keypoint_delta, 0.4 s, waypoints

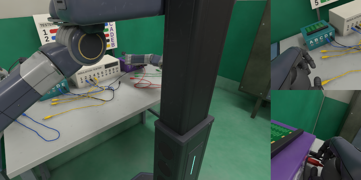R 31 495 1261, 5 84 55, 72 -41 56, 12, tips 17 28 107, 17 66 108, 6 43 74, -10 40 66, -21 39 60. L -468 379 635, 34 91 22, 55 0 -84, 12, tips 17 -28 106, 17 -66 108, 6 -43 74, -10 -40 66, -21 -39 60. Base. Camera 532, -2 50 87, 100 3 0

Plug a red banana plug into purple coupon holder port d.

R500500500505498504495503497t500504500i501493500m500500500r500500499l501500500 L500500500498500504502500496t500500500i500500500m500500500l500500500 B500500500
